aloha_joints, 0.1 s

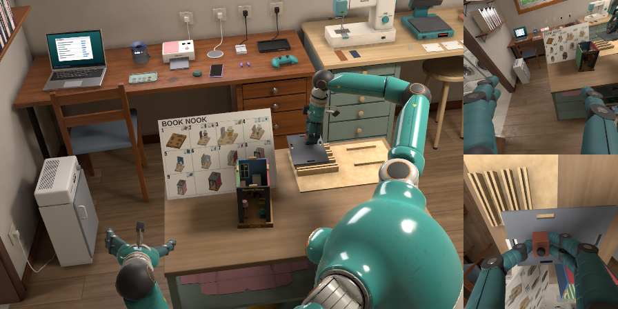R joints 100 105 -85 97 -69 81 66, 433 -473 1061, 15 11 -98, -60 80 0, 18, tips 0 -18 145, 12 17 146, -12 17 146. L joints 38 78 27 99 -68 81 -124, 464 360 1270, 62 -66 -43, -78 -56 -26, 126, tips 0 75 145, 12 -74 147, -12 -74 147. Torso joints 471. Base. Camera -247 941 2152, 47 -65 -59, -83 -55 -7
[0.657, 1.359, 0.467, 1.734, -1.192, 1.419, -2.162, 1.00, 0.000, 0.075, 0.145, 0.012, -0.074, 0.147, -0.012, -0.074, 0.147, 1.754, 1.830, -1.484, 1.692, -1.201, 1.412, 1.153, 0.14, 0.000, -0.018, 0.145, 0.012, 0.017, 0.146, -0.012, 0.017, 0.146, 0.471, 0.000, 0.000, 0.000]

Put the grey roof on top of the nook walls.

[0.657, 1.359, 0.468, 1.734, -1.191, 1.419, -2.162, 1.00, 0.000, 0.075, 0.145, 0.012, -0.074, 0.147, -0.012, -0.074, 0.147, 1.811, 1.737, -1.449, 1.712, -1.215, 1.453, 1.329, 0.03, 0.000, 0.002, 0.136, 0.012, 0.001, 0.140, -0.012, 0.002, 0.140, 0.471, 0.000, 0.000, 0.000]
